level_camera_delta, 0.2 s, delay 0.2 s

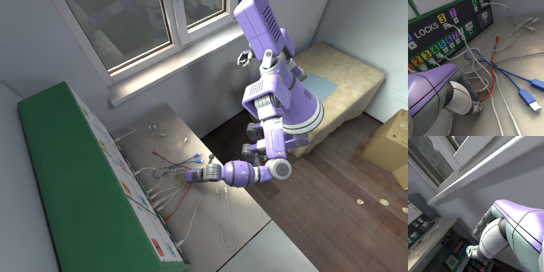R 195 879 1139, -48 36 -80, -86 0 51, 13, tips 15 27 124, 15 66 125, 6 44 74, -10 41 66. L -125 987 384, -1 97 25, 100 0 4, 0, tips 16 -42 125, 16 -53 126, 6 -44 68, -10 -41 60. Base. Camera 1006, -6 84 54, 100 7 0

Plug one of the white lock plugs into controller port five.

R500500500500500500499t500500499i500500500m500499500r500500500 L486462514507483504500t500493498i501505498m500500498r500499497
